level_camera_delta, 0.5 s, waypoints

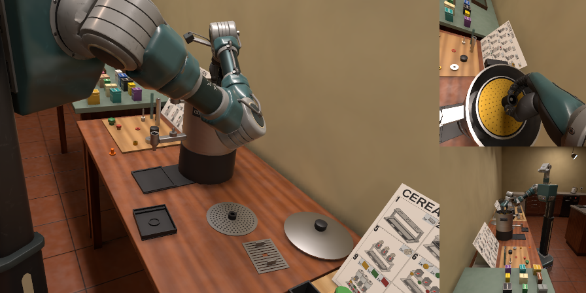R 23 334 1090, -2 100 1, 14 -1 99, 23, tips 16 28 124, 24 66 125, 6 67 125, -10 43 56, -22 42 50. Base. Camera 656, 5 45 89, 99 -12 0

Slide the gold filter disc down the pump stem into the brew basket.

R500516502499500500484t501513497i499495498m500493497r500499500l501499501 B500500500
